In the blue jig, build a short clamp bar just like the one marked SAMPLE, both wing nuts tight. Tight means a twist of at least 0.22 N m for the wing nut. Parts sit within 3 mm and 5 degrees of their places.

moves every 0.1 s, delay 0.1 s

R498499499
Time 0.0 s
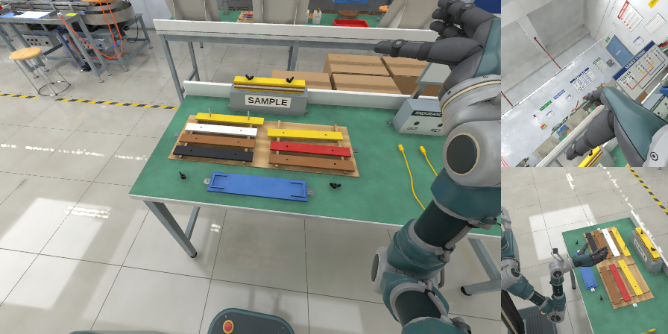C551 R561526337452499588584469545096t515488623i521606624m504606625r487607622l472604602e575616269

B501504500
B503513500
B507526500
B510539500
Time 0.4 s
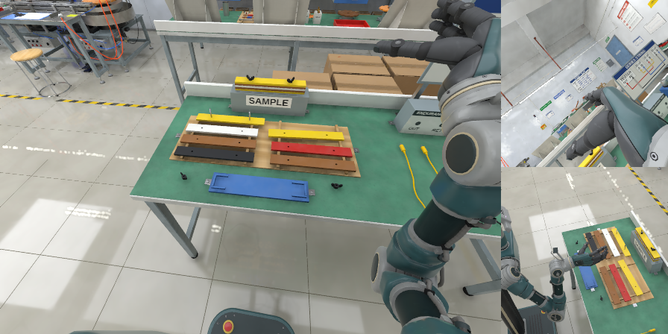C551 R561526338452498588584469545096t515488623i521606624m504606625r487607622l472604602e575616270

B513549500
B515557500
B516562500
B517565500
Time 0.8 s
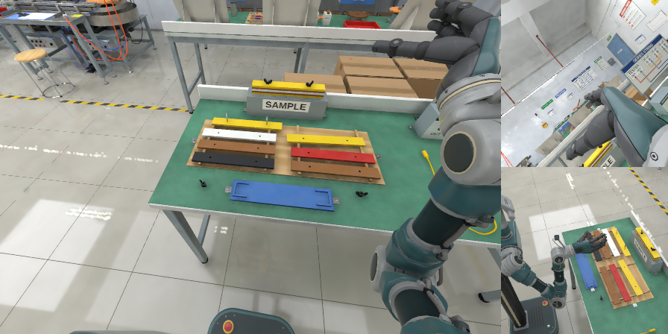C551 R560526338452499588584469545096t515488623i521606624m504606625r487607622l472604602e577616269

B516564500
B515560500
B513552500
B511543500
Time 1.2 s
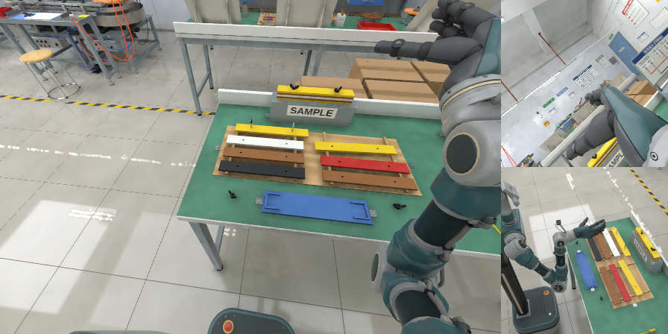C551 R561526337452499588584469545096t515488623i521606624m504606625r487607622l472604602e578616268

B509532500
R501500498 B505520500
hold
hold
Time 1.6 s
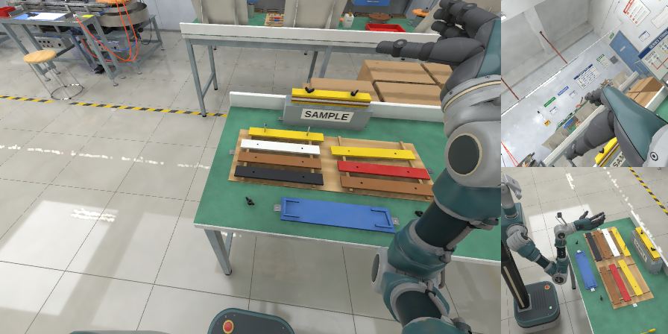C551 R562526337452499588584469545096t515488623i521606624m504606625r487607622l472604602e576616268

hold
hold
hold
hold
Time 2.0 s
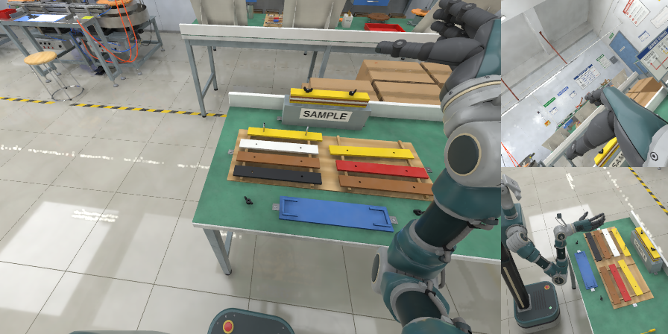C551 R561526337452499588584469545096t515488623i521606624m504606625r487607622l472604602e575616269

hold
hold
hold
hold
Ri501500500r500487501l500497502
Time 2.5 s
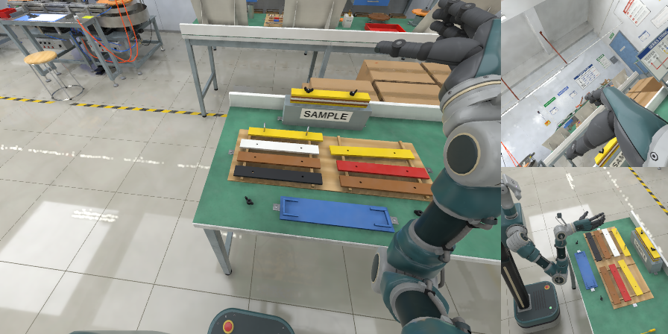C551 R561526337452499588584469545096t515488623i521606624m504606625r487607622l472604602e575616269

Ri502500500m501500500r500460494l502476507
Ri502500500m502500500r502439468l506444494
Rm502500500r503450451l507440465
Rr502477453l504463454
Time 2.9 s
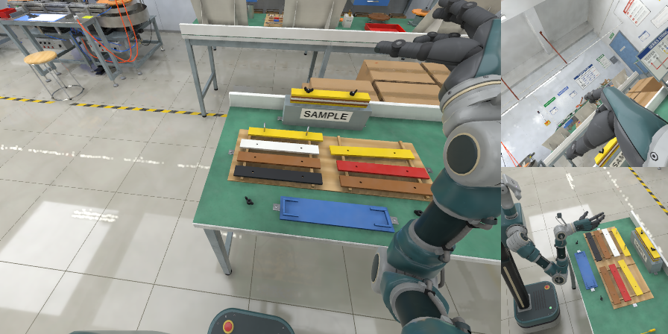C551 R561526337452499588584469545096t515488623i523605624m505606625r488551603l476560605e575616269

Rr501496475l501492467
Rl500501486
Rt500501500i500497501m500499500r500500498l501501495
R496505503498499497500t500506501i500490501m500493500l501500497
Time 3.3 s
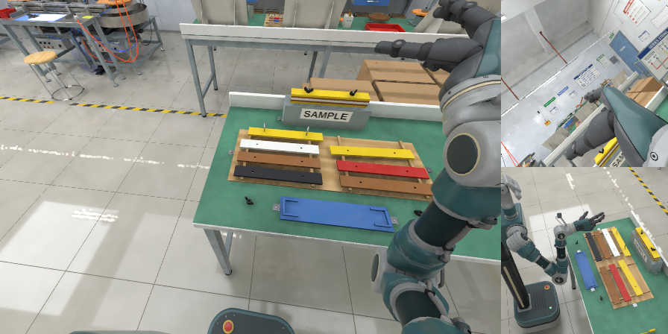C551 R561526337452499588584469545096t515488623i523605624m506606625r490540567l478539562e575616269

R494513507495498494500t500511501i500486501m500488500
R492522513491496491500t500515501i501488500m500488500
R490528516489495488500t500513500i501489500m500488500
R488530518488494487500t500512500i500489500m500488500
